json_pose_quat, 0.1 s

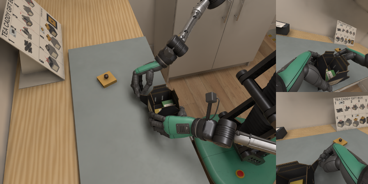R 580 -78 60, 31 56 -77, 88 -48 0, 0, tips 14 43 123, 21 52 126, 4 50 124, -12 47 122, -27 49 109. L 517 33 75, -1 -82 -57, -100 1 0, 92, tips 15 9 124, 21 -99 125, 4 -97 126, -12 -98 123, -28 -93 108. Base. Camera 712 455 742, -14 -62 -77, -97 25 -2
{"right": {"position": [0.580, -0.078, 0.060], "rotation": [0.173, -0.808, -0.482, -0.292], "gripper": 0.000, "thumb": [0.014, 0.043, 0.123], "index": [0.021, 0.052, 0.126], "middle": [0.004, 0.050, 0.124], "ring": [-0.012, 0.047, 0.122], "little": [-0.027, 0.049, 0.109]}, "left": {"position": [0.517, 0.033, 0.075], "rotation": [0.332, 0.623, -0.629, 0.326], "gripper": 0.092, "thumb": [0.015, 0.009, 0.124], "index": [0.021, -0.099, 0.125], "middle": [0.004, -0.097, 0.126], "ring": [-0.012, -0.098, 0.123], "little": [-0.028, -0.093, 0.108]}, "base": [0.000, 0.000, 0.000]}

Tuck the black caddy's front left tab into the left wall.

{"right": {"position": [0.583, -0.067, 0.060], "rotation": [0.177, -0.801, -0.492, -0.290], "thumb": [0.015, 0.046, 0.122], "index": [0.021, 0.049, 0.125], "middle": [0.005, 0.049, 0.123]}, "left": {"position": [0.516, 0.033, 0.070], "rotation": [0.333, 0.624, -0.628, 0.324], "gripper": 0.077, "thumb": [0.013, -0.007, 0.127], "index": [0.019, -0.089, 0.126], "middle": [0.004, -0.089, 0.126], "ring": [-0.012, -0.097, 0.123]}}
